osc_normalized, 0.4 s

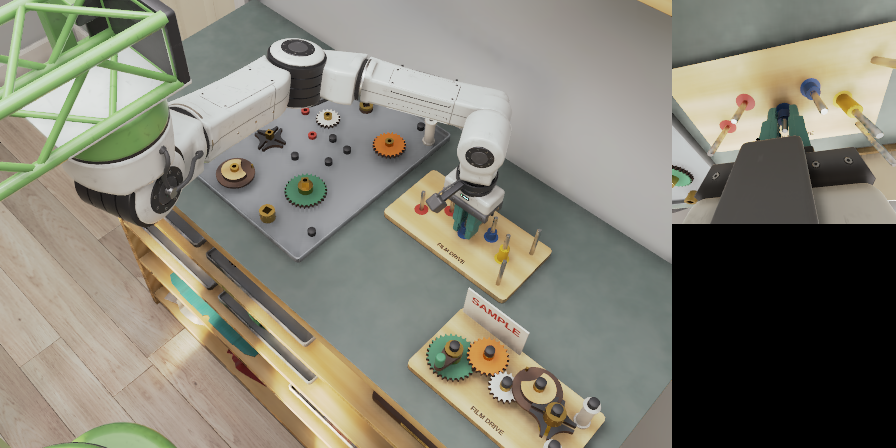R 805 -236 856, 0 0 -100, 0 -100 0, 17. Base. Camera 87 -632 1916, 42 43 -80, 70 -71 -2

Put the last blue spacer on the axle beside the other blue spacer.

[0.005, -0.004, -0.041, 0.000, 0.000, 0.000, 1.00, 0.000, 0.000, 0.000]
